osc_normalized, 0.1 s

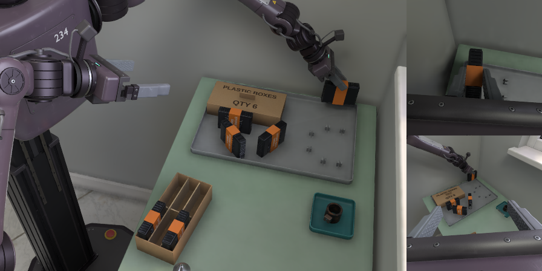R 327 65 478, 29 86 -42, 96 -26 13, 110. L 525 712 124, 63 31 -71, 44 -90 -1, 27. Base. Camera 832 -454 1052, -40 57 -72, 82 58 0

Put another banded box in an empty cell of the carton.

[-0.002, -0.001, 0.001, 0.000, 0.000, 0.000, -1.00, -0.025, -0.122, 0.041, -0.007, 0.012, -0.101, 0.58, 0.000, 0.000, 0.000]
